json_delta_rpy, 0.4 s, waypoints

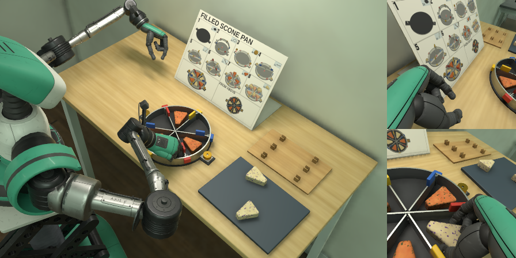R 465 -94 889, 24 28 -93, 75 -66 -1, 22, tips 15 19 124, 15 70 125, 7 43 69, -10 41 61, -21 40 56. L 616 283 983, -31 -60 -74, -90 44 2, 9, tips 15 -30 124, 16 -64 125, 6 -43 74, -10 -40 66, -21 -39 60. Base. Camera 64 -899 2002, 35 57 -75, 86 -51 1

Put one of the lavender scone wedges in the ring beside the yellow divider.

{"right": {"position": {"x": 0.2, "y": -0.5, "z": 2.7}, "rotation": {"roll": -0.1, "pitch": 0.0, "yaw": 0.0}, "grip": 0.27, "thumb": {"thumb_x": -0.1, "thumb_y": -2.9, "thumb_z": 0.1}, "index": {"index_x": 0.3, "index_y": 2.9, "index_z": 0.2}, "middle": {"middle_x": -0.1, "middle_y": 0.0, "middle_z": 0.6}, "ring": {"ring_x": -0.1, "ring_y": 0.2, "ring_z": -0.4}, "little": {"little_x": 0.1, "little_y": -0.6, "little_z": 0.4}}, "left": {"position": {"x": 0.0, "y": -0.1, "z": 0.0}, "thumb": {"thumb_x": 0.5, "thumb_y": 0.5, "thumb_z": 0.0}, "index": {"index_x": 0.5, "index_y": 0.0, "index_z": 0.4}, "middle": {"middle_x": -0.1, "middle_y": -0.3, "middle_z": -0.1}, "ring": {"ring_x": 0.0, "ring_y": -0.1, "ring_z": 0.0}, "little": {"little_x": 0.3, "little_y": 0.1, "little_z": 0.1}}, "base": {"forward": 0.0, "left": 0.1, "turn_left": 0.0}}
